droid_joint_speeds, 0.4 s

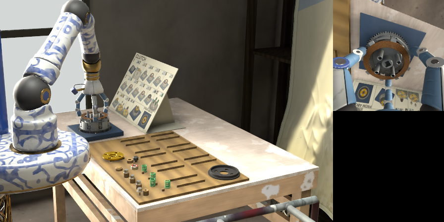R joints -52 44 20 91 -19 49 -14, 274 470 84, 0 0 -100, -5 100 0, 107, tips 0 -63 147, 54 31 147, -52 30 147. Torso joints 531. Base. Camera 144 -1590 708, 20 94 -29, 98 -21 1

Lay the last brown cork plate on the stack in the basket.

[-0.01, 0.03, 0.00, -0.05, 0.00, 0.04, 0.00, 0.35, 0.000, 0.000, 0.000, 0.000, 0.000, 0.000, 0.000, 0.000, 0.000, 0.000, 0.000, 0.000, 0.000]
